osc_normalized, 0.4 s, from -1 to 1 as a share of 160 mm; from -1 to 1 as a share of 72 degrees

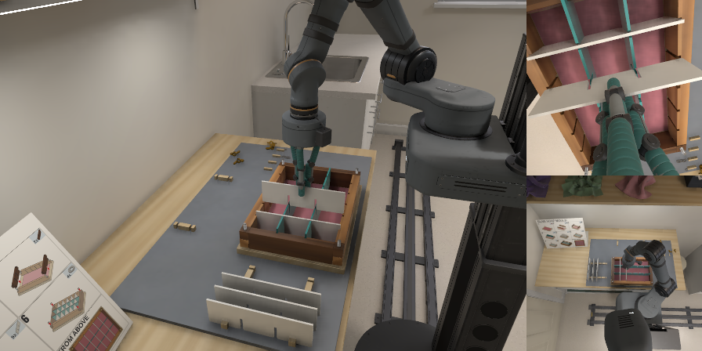R 391 111 139, 0 0 -100, 86 50 0, 8. Base. Camera 206 933 671, 29 -82 -50, -95 -31 -3

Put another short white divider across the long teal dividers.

[0.001, 0.001, -0.085, 0.000, 0.000, 0.000, 1.00, 0.000, 0.000, 0.000]
